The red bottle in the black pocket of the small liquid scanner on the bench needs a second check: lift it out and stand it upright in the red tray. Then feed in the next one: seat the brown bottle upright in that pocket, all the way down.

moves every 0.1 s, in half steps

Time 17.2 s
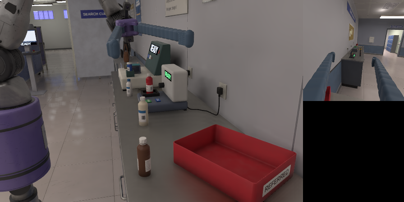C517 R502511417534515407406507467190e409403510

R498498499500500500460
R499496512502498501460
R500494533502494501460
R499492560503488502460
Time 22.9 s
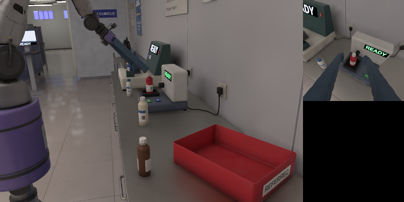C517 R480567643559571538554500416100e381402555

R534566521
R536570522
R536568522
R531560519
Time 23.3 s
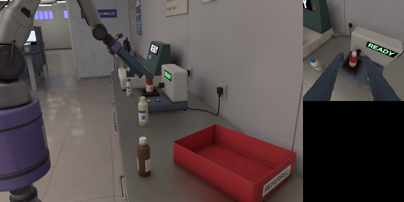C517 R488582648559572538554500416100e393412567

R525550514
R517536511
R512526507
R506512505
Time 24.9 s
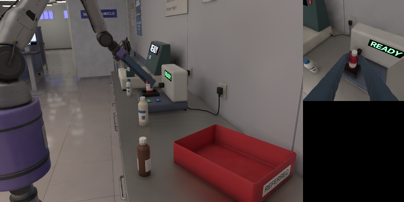C517 R493589651559571538555500416043e398418572

R498428499
R498436499
R498454499
R500476500
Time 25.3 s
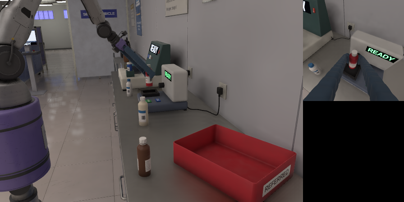C517 R493576651558572538554500416042e392411565

hold
hold
hold
R506496479500502500500
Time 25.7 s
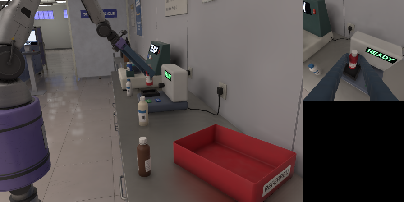C517 R493576651559571538554500416042e392411564

R514496455500506500500
R526494429500510500500
R533494412500512500500
R537498400500514500500
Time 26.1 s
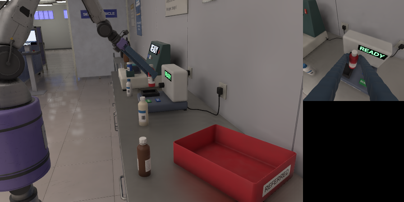C517 R498576638561571535550500413042e394409559

R540500395498516499500
R540500395498518499500
R539498394497520500500
R539496394498520499500
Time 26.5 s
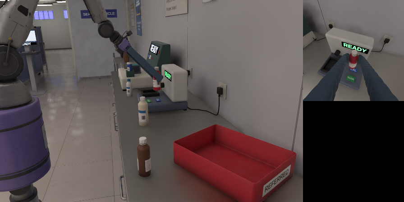C517 R507576615564571528539501408042e398407551

R539498394498518499500
R539498394498518499500
R540498395497518500500
R538498395496520499500
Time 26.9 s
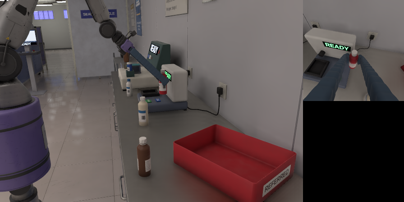C517 R515576592567572520528501404042e401406542

R538498395497520498500
R540496395498520499500
R540496395498520499500
R539496394498518499500
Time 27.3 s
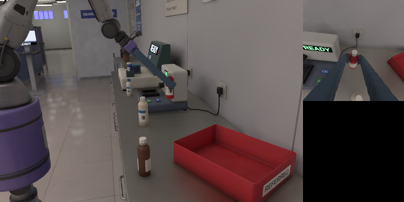C517 R524576570569572511515501401042e405405535

R539498394498518499500
R540498395498520499500
R539498396498520499500
R539498396497518498500
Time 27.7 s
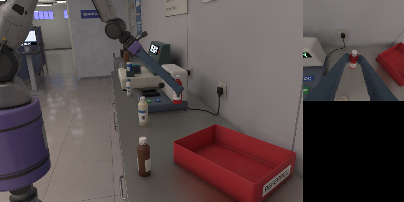C517 R532577547570572503502501400042e410406527

R539498394497518498500
R538498395498518499500
R538496395497518500500
R539496396498518499500
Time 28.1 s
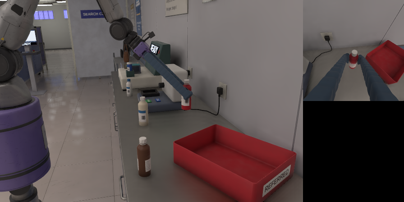C517 R540577525569572494491500400042e415407519

R539498396498518499500
R539498396498518499500
R538498395498518499500
R538496395497516498500
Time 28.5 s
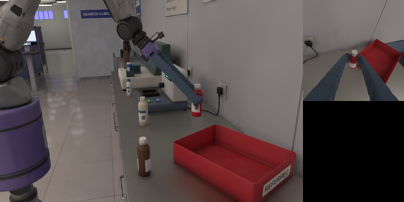C517 R549577502568572486478501402042e420410511

R538496395497516498500
R538496395498516499500
R538498395498516499500
R539500396498514499500
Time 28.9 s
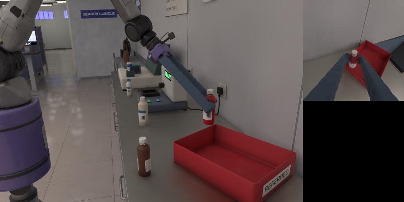C517 R557578479566572478468500405042e425413503

R538502398497514498500
R536518401497514498500
R532534409500512497500
R526554429500510497500
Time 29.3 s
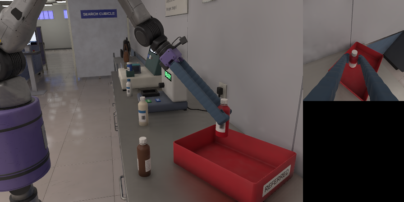C517 R565582458563572472459500409042e434420494

R517566448498506499500
R512574469
R506576482
R500564493
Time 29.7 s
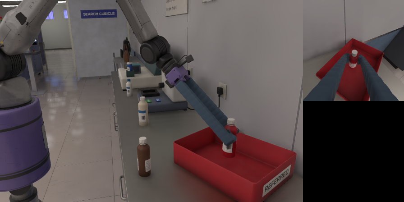C517 R569598449563572470457500410042e445431489

R497546500
R496530502500498500500
R497522500
R498510499
